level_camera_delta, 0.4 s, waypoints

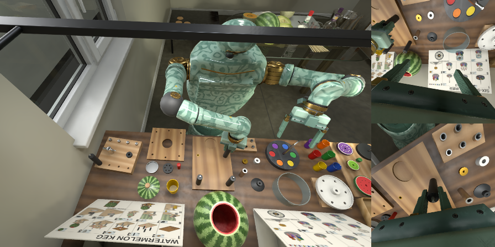R 229 767 367, 0 100 0, 96 0 -29, 25. L 441 569 316, -19 86 -47, 92 -1 -39, 110. Base. Camera 877, 1 83 56, 100 -1 0

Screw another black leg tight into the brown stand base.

R500501500500516500489 L500500500 B500500500
